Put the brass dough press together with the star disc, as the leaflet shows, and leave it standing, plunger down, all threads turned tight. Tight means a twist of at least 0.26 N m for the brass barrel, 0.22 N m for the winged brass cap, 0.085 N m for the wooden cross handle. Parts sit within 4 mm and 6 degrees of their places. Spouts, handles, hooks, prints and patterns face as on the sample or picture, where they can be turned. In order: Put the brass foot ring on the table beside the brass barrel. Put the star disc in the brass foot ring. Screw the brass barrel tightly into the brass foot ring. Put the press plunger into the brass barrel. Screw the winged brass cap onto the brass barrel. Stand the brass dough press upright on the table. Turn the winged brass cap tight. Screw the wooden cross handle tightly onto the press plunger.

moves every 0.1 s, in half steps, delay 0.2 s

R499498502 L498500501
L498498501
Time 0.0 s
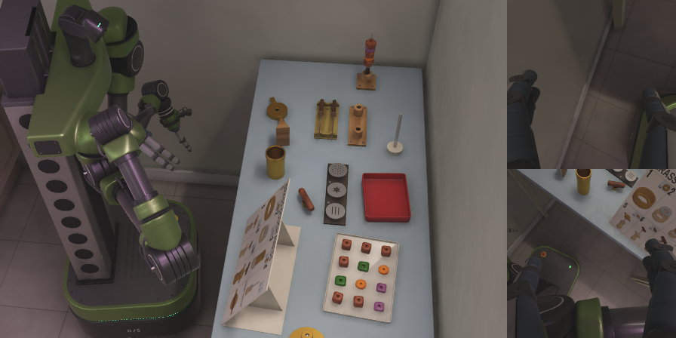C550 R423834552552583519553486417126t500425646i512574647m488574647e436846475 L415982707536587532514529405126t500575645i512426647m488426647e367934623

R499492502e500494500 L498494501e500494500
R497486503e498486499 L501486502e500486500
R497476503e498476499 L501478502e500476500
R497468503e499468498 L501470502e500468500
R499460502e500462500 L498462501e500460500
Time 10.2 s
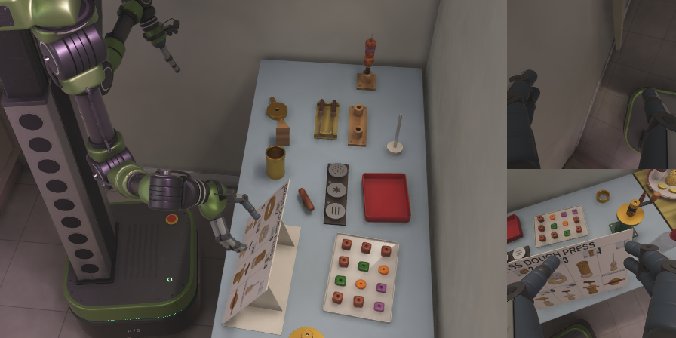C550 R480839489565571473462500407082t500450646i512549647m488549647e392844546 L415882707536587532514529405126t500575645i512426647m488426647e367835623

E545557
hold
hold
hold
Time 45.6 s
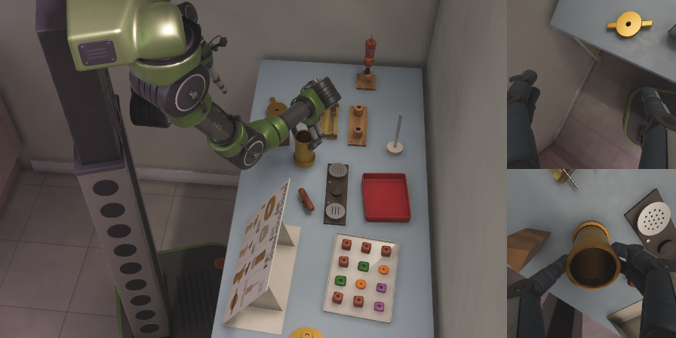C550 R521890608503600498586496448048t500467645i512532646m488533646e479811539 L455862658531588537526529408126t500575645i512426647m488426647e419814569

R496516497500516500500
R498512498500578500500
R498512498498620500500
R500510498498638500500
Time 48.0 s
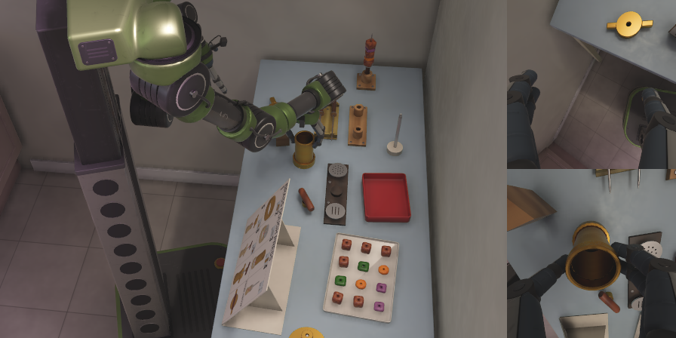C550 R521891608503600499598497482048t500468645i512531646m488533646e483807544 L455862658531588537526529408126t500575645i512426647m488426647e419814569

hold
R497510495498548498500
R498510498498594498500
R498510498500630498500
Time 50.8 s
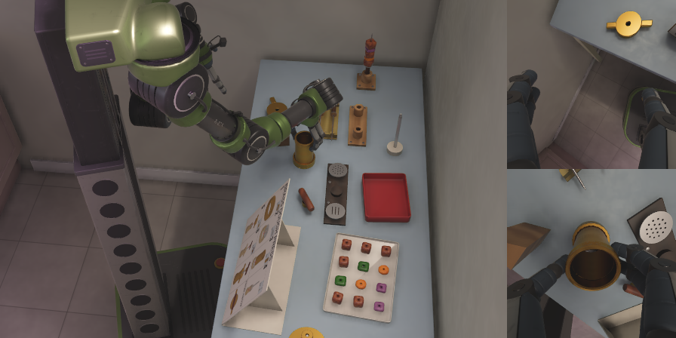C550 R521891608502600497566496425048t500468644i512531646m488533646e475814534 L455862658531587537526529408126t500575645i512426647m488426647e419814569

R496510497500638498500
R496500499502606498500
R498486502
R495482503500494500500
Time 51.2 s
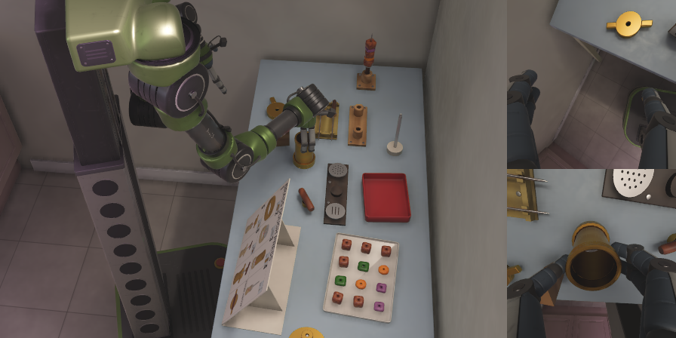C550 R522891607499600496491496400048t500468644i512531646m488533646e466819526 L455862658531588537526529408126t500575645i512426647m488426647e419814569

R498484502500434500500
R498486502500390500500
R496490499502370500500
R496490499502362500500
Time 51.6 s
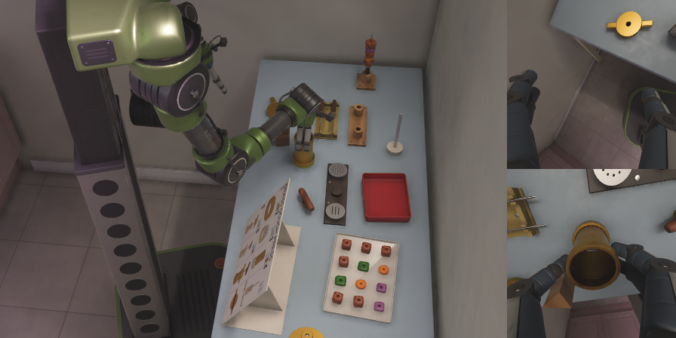C550 R521890608499600496498496400048t500467645i512531646m488533646e468819527 L455862658531588537526529408126t500575645i512426647m488426647e419814569

R498490500502360500500
R498492500502360500500
R498492500502360502500
R496500497500388502500
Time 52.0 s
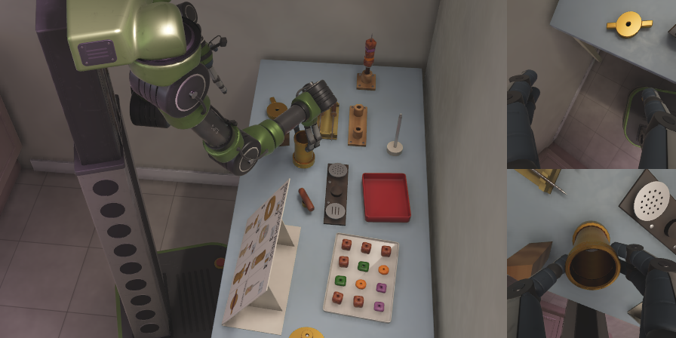C550 R521890607503600497570496429048t500467645i512531646m488533646e477813536 L455862658531588537526529408126t500575645i512426647m488426647e419814569

R495514495500432502500
R495518495
R497512495
hold
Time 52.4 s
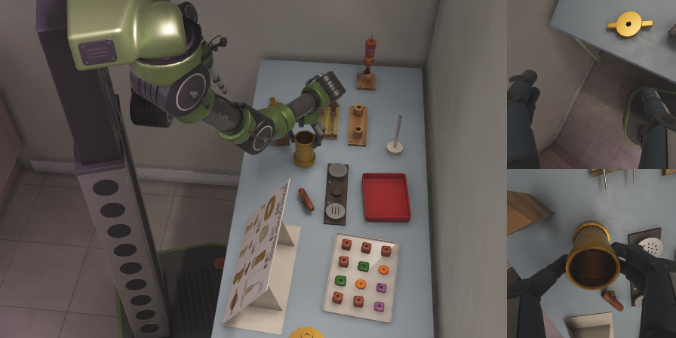C550 R521891608503600499598497481048t500468645i512531646m488533646e483807543 L455862658531588537526529408126t500575645i512426647m488426647e419814569

hold
hold
R497510495498548500500
R498510498498594500500
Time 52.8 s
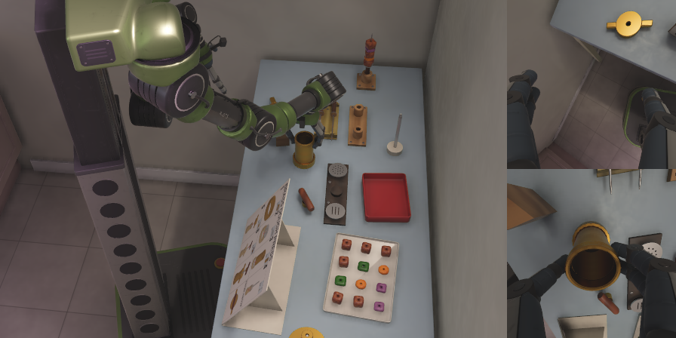C550 R521891608503600499598497482048t500468645i512531646m488533646e483806544 L455862658531588537526529408126t500575645i512426647m488426647e419814569

R498510498498630500500
R498510498500640498500
R498510498500642498500
R498510498500642498500
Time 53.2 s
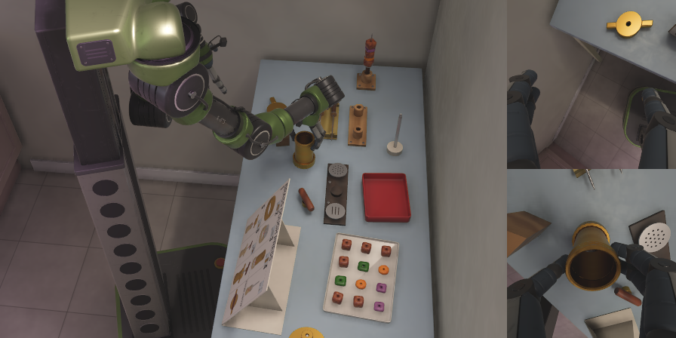C550 R521891608502600496571496429048t500468645i512531646m488533646e477813536 L455862658531588537526529408126t500575645i512426647m488426647e419814569

R498510498500642500500
R498508498500634500500
R498498500502598498500
R498484502502550498500
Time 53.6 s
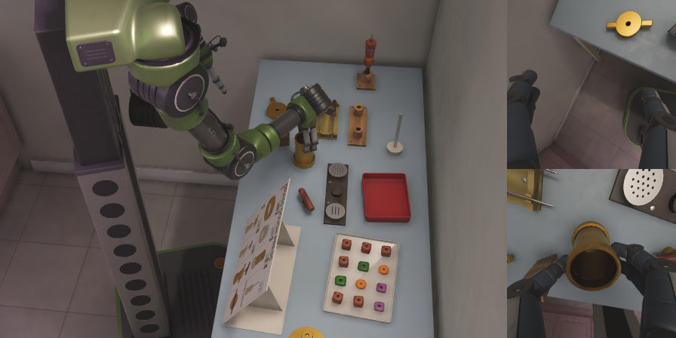C550 R522891607499600496497496400048t500468644i512531646m488533646e468818528 L455862658531588537526529408126t500575645i512426647m488426647e419814569

R495482503500482498500
R498484502500424500500
R496486501500384500500
R496490499502366500500
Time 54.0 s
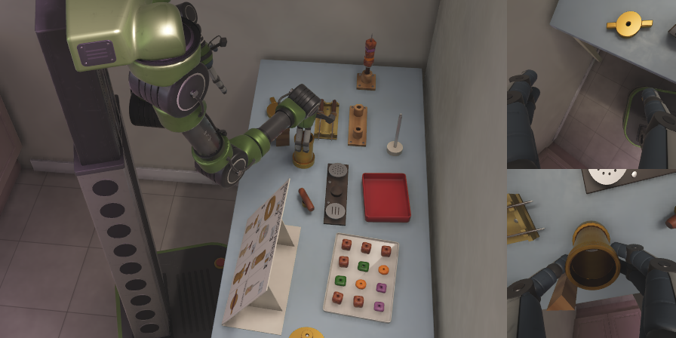C550 R521891608499600496485496401048t500467645i512531646m488533646e466819527 L455862658531588537526529408126t500575645i512426647m488426647e419814569

R496490499502362500500
R498492500502360500500
R498492500502360502500
R496492497502362502500
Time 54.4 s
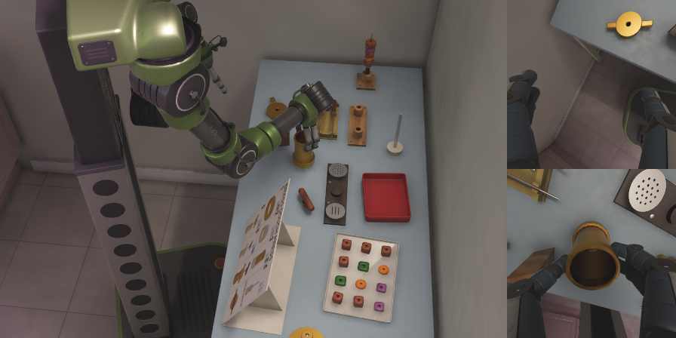C550 R521890607502600496558496418048t500467645i512531646m488533646e475814534 L455862658531588537526529408126t500575645i512426647m488426647e419814569

R496502497500396502500
R494516497500444502500
R496520497500516500500
R498512498500578500500
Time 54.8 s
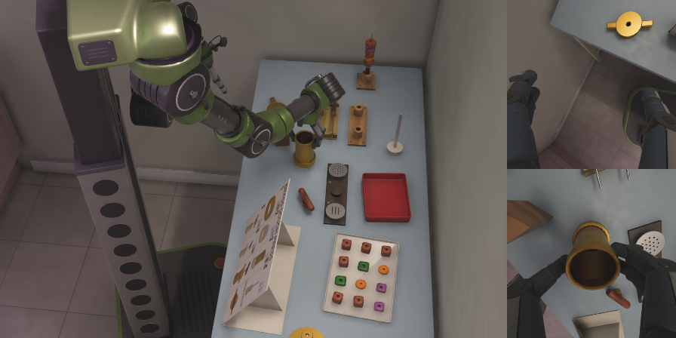C550 R521891607503600499597497478048t500467645i512531646m488533646e482807543 L455862658531588537526529408126t500575645i512426647m488426647e419814569

R498510498500620500500
R498510498500638500500
R498510498500642500500
R498510498500644500500
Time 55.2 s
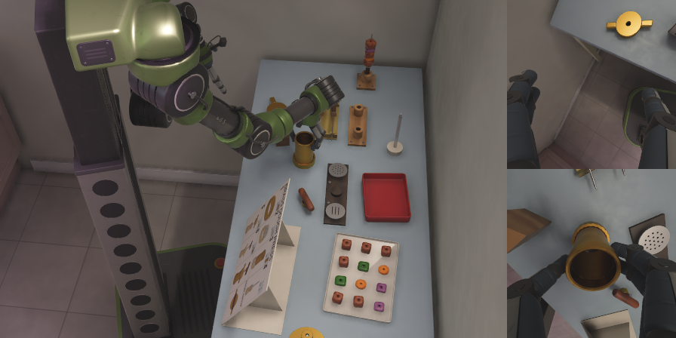C550 R521892608502600497580497440048t500468645i512531646m488533646e477813536 L454862658531587537526529408126t500575645i512426647m488426647e419814569

R498510498500642500500
R498510500500638500500
R498500502502606498500
R498486502
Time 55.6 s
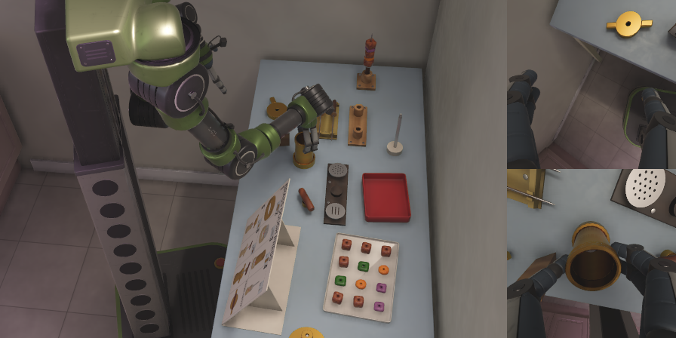C550 R522892607499600496501496400048t500468644i512531646m488533646e468818528 L455862658531587537526529408126t500575645i512426647m488426647e419814569

R495482503500494498500
R498482502500434500500
R498486502500390500500
R496490499502370500500
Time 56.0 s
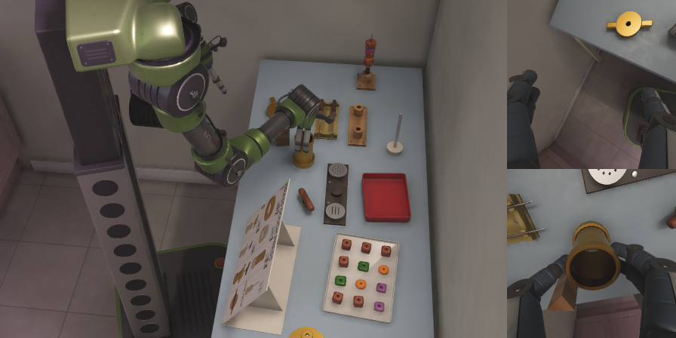C550 R521891608499600496490496401048t500467645i512531646m488533646e466819526 L455862658531588537526529408126t500575645i512426647m488426647e419814569

R496490499502362500500
R496490499502360500500
R498492500502360502500
R498492498500360502500
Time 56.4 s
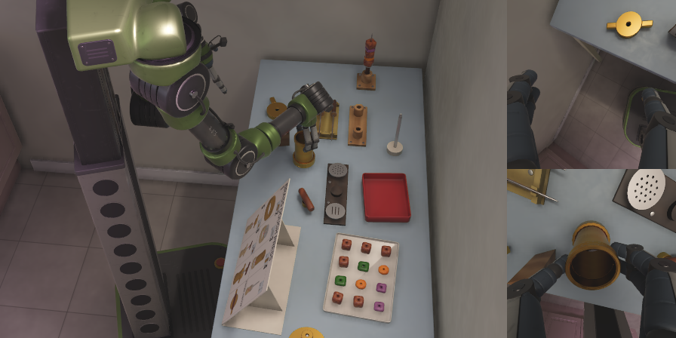C550 R521890608502600496563496422048t500467645i512531646m488533646e474815533 L455862658531588537526529408126t500575645i512426647m488426647e419814569

R497504495500388502500
R495522495500432502500
R493530495
hold
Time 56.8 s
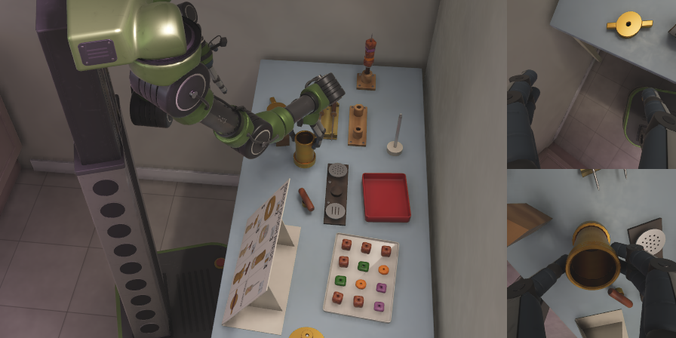C550 R521892608503600499598497479048t500468645i512531646m488533646e482807543 L455862658531588537526529408126t500575645i512426647m488426647e419814569

hold
Rt500533487i500475492m500472492
hold
hold
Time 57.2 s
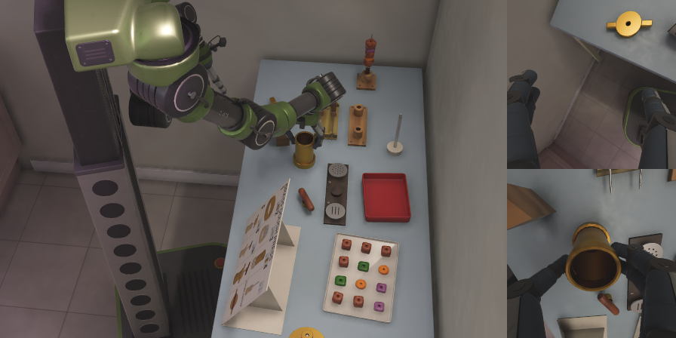C550 R521892608503600499598497482047t500468644i512531646m488533646e484806545 L454862658531587537526529408126t500575645i512426647m488426647e419814569

R497518493500530500500
R497518495500574500500
R497518495500614500500
R497518495498636500500
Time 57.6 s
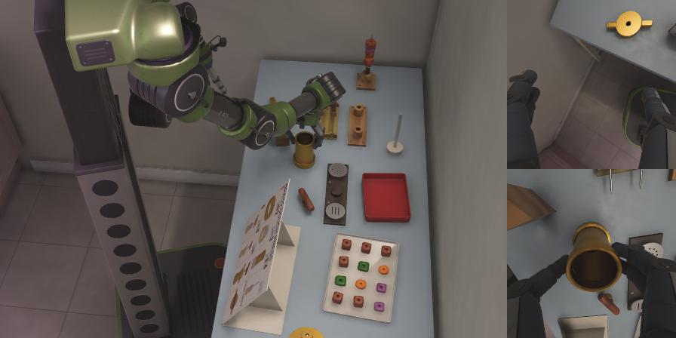C550 R521892608503600499597497475047t500469644i512532646m488534646e482808542 L454862658531588537526529408126t500575645i512426647m488426647e419814569

R499518496500642502500
R497518495500644502500
R497518495502642500500
R497518495502638500500
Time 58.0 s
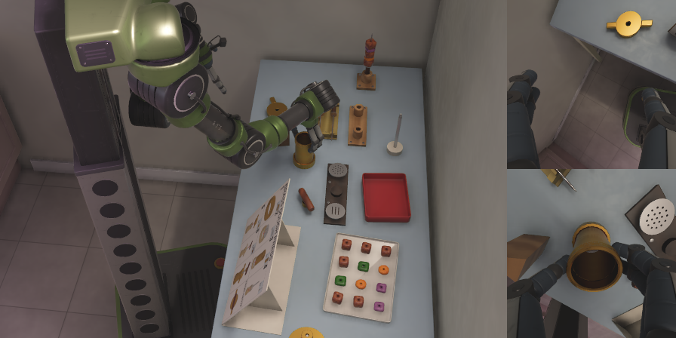C550 R521892608502600496553496415047t500469643i512532646m488535646e473816532 L455862658531587537526529408126t500575645i512426647m488426647e419814569

R496508497502614500500
R496490499502572500500
R496480501502514500500
R496480501502450500500
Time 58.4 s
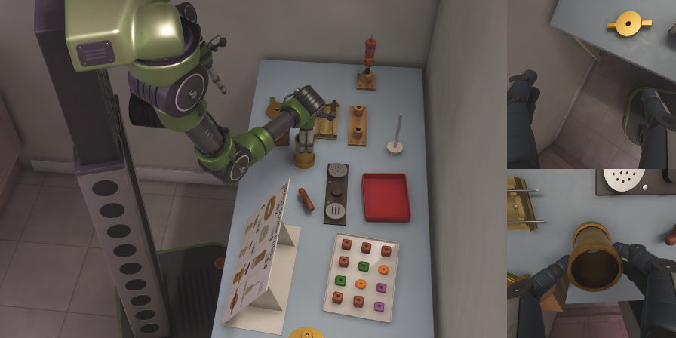C550 R522892608499600496482496402047t500470643i512533646m488535646e466819527 L455862658531587537526529408126t500575645i512426647m488426647e419814569

R498482502502402498500
R496488499502374498500
R496490499502364500500
R498492500502360500500
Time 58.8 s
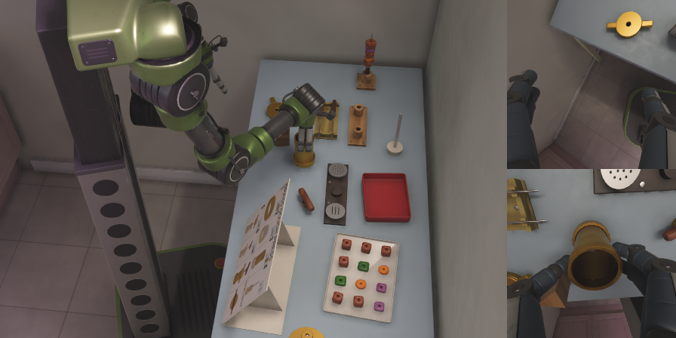C550 R521891608499600495511496401048t500469643i512533646m488535646e469818529 L455862658531588537526529408126t500575645i512426647m488426647e419814569

R498492500502360502500
R496492499502360502500
R496498497500376502500
R495516495500418502500
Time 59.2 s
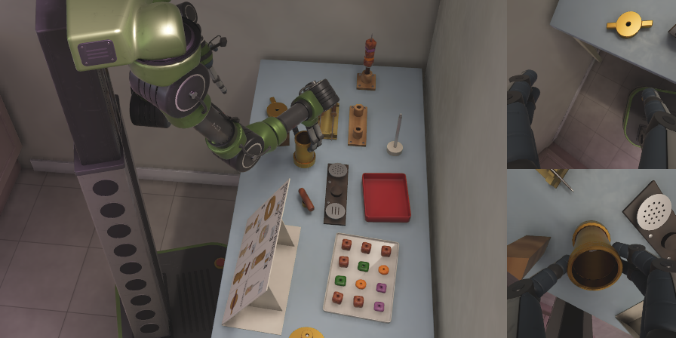C550 R521891608503600497580496440048t500469643i512533646m488535646e479811538 L455862658531588537526529408126t500575645i512426647m488426647e419814569

R495528495500478500500
R497524495500548500500
R499518494500602500500
R499518494500632500500
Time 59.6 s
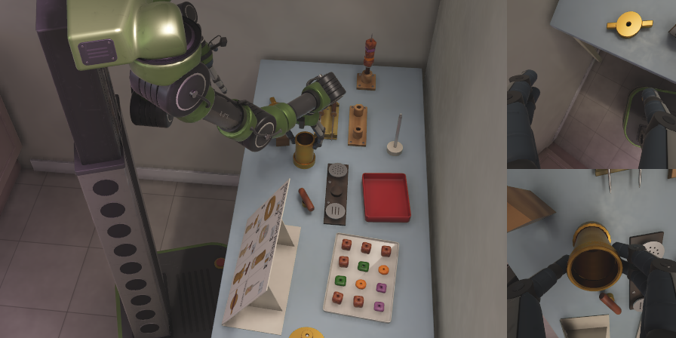C550 R521892608503600499597497478047t500469643i512533646m488535646e482808543 L455862658531588537526529408126t500575645i512426647m488426647e419814569

R499518496500642502500
R499518494500644502500
R497516495502632502500
R495516495502604502500
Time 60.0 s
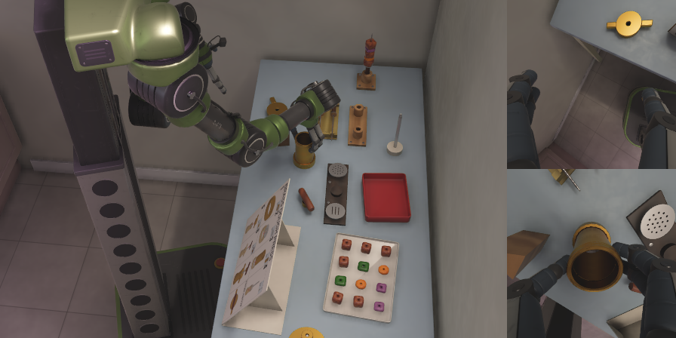C550 R522892608502600496550496413047t500470643i512533646m488535646e474815533 L455862658531588537526529408126t500575645i512426647m488426647e419814569

R493516495502574500500
R495516495502556500500
R495516493500548500500
R500498500500496500500
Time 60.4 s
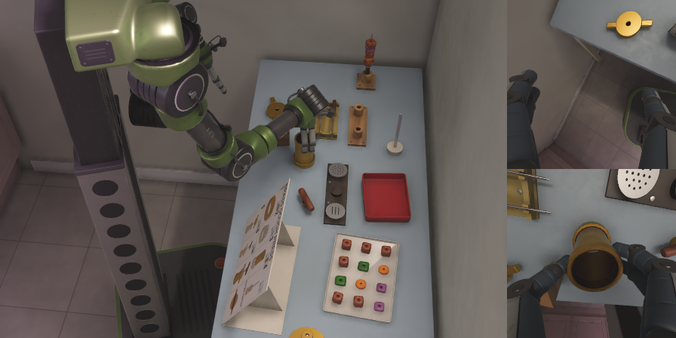C550 R522892608500600496505496400047t500469643i512533646m488535646e468818528 L454862658531587537526529408126t500575645i512426647m488426647e419814569

hold
hold
hold
hold
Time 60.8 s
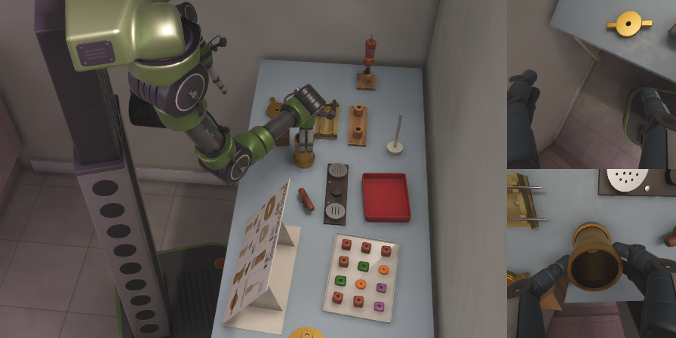C550 R522892608500600496503496400047t500469643i512533646m488535646e468818528 L455862658531588537526529408126t500575645i512426647m488426647e419814569

R496488497
R496480497502492500500
R496480497502460500500
R498484500502430498500
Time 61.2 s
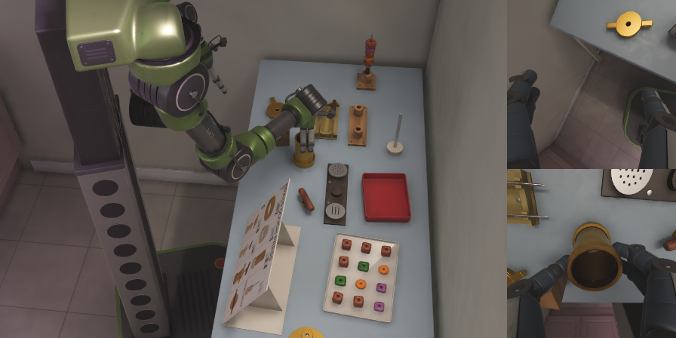C550 R522892608499600496504496400048t500469643i512533646m488535646e468818528 L455862658531588537526529408126t500575645i512426647m488426647e419814569

R496504497502434498500
R496520497502462500500
R495524495500498500500
R495520495500522502500
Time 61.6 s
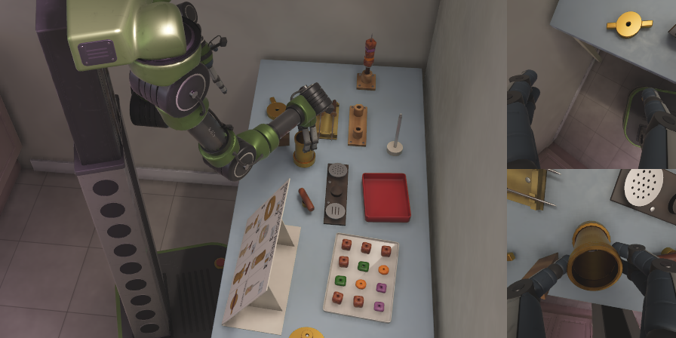C550 R521891608501600497536497407048t500469643i512533646m488535646e471817530 L455862658531588537526529408126t500575645i512426647m488426647e419814569

R495520493500540500500
R495520493500550502500
R495520493500556502500
R495520493500558502500
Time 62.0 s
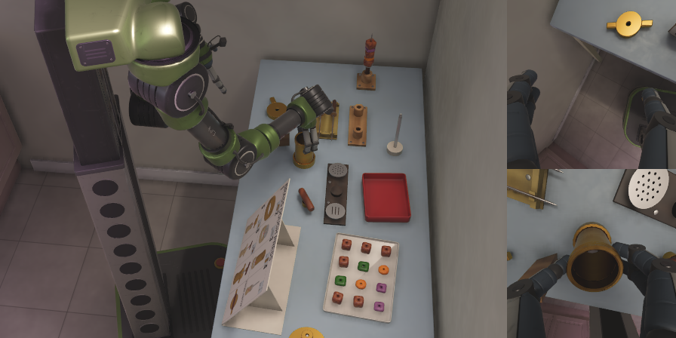C550 R522892608501600497525497403047t500469643i512533646m488535646e470817529 L454862658531587537526529408126t500575645i512426647m488426647e419814569

R495520493502554502500
R495518493502548502500
R495518493502540500500
R495518495500532500500
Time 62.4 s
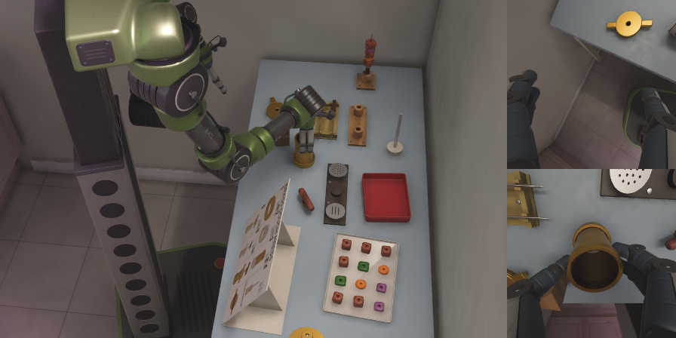C550 R522892608500600497494497400047t500469643i512532646m488535646e467819527 L455862658531587537526529408126t500575645i512426647m488426647e419814569

R495518495500522500500
R495518495500516502500
R493518493500512502500
R493520493500510500500
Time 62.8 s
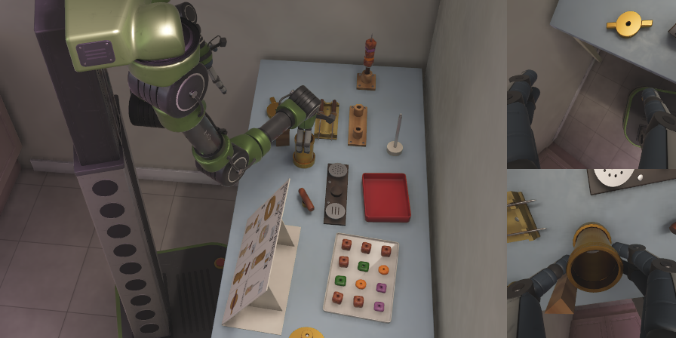C550 R522892608499600497478497403047t500469643i512532646m488535646e466819527 L455862658531587537526529408126t500575645i512426647m488426647e419814569

R493520493502508500500
hold
hold
hold
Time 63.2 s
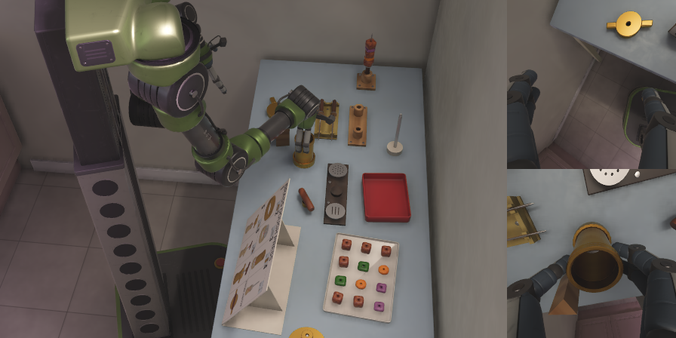C550 R522892608499600498475498403047t500469643i512532645m488535646e465819526 L455862658531587537526529408126t500575645i512426647m488426647e419814569

R496510497t500516496i500486498m500485498 L521504497495502493500t500491500i500509500m500509500
R498496500500502500500t500501500i500499500m500499500 L546510493492506487500t500488500i500512500m500512500
R498494500t500499500i500501500m500501500 L579518486485510477500t500489500i500511500m500511500
R498492500t500498500i500502500m500502500 L602522481482514471500t500489500i500511500m500511500
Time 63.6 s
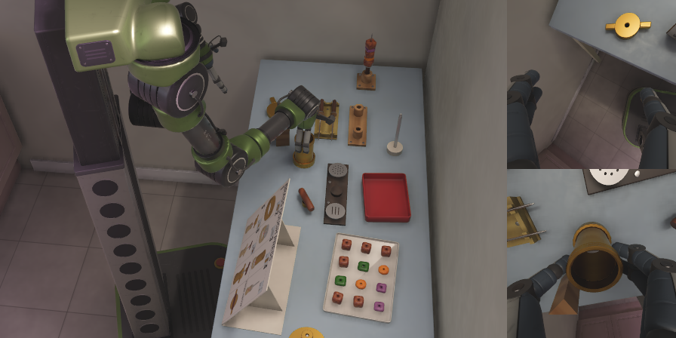C550 R522892608499600497475497403049t500468644i512533646m488535646e466819526 L458863657534587535526527407116t500567646i512434647m488434647e418815570

R498474500502498498500t500497500i500503500m500503500 L600522481482514471500t500489500i500511500m500511500
R498458500502496498500t500491500i500507500m500507500 L569514484487510478500t500489500i500511500m500511500
R498460498t500488501i500511500m500510500 Lt500489500i500511500m500511500
R498476498500498500500t500490501i500510500m500509500 Lt500489500i500511500m500511500
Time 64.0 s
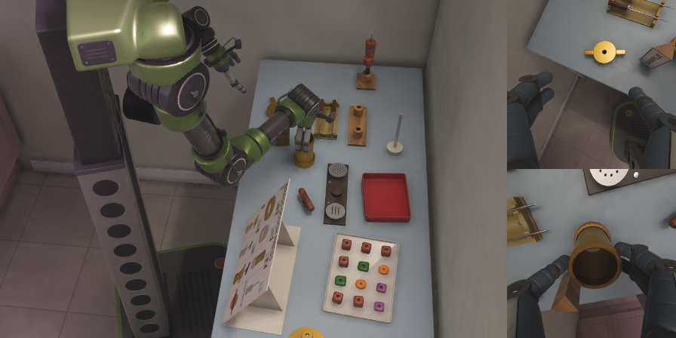C550 R522888609500600498476498403063t500461644i512540646m488542646e465820525 L475866654550583523522513403086t500552646i512449647m488449647e414817577

Rt500495501i500505500m500502500 Lt500489500i500511500m500511500
Ri500500501 Lt500489500i500511500m500511500
Lt500489500i500512500m500512500
Lt500488500i500512500m500512500
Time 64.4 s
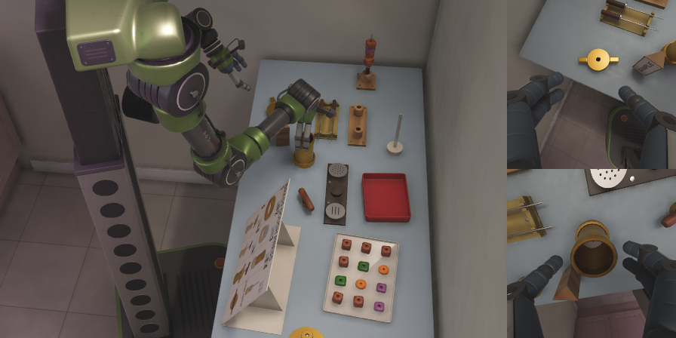C550 R522886608500600498477498403076t500454645i512546646m488547646e465820525 L475866654551583522522513403063t500540646i512461647m488461647e414817577

Ri500499500m500499500 Lt500487500i500512500m500512500
Lt500496499i500503499m500503499
L496498497t500485495i500512497m500512497
Lt500496499i500503499m500503499
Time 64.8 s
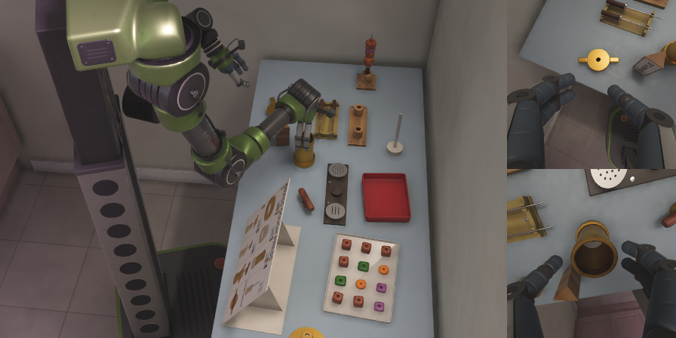C550 R522886608500600498477498403075t500454645i512545647m488546646e465820525 L475866654551583522522513403037t500527646i512473647m488473647e414817577

Lt500486496i500511498m500511498
Lt500503502i500500501m500500501
L498500498t500495499i500505499m500505499
Lt500506503i500497502m500497502
